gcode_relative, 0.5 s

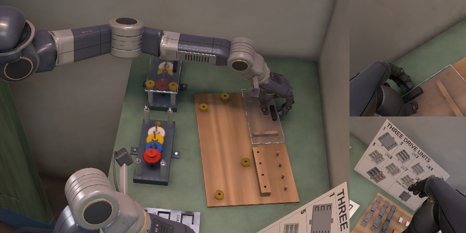R 491 -240 305, 0 0 -100, 100 0 0, 96, tips 15 -12 123, 21 106 124, 4 106 125, -13 107 122, -28 104 102. L 728 348 39, 0 0 -100, -99 -16 0, 24, tips 15 -27 125, 24 -66 125, 6 -66 125, -10 -40 66, -21 -39 60. Base. Camera 523 -634 1166, -5 64 -77, 100 9 1

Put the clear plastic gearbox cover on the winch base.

T2 G91 G1 X0.3 Y0.1 Z-0.1 A0.0 B0.0 C0.0 S4.4
T2 M100 (thumb) 0.1 -8.4 0.1
T2 M100 (index) 0.0 7.7 0.1
T2 M100 (middle) 0.0 8.5 0.1
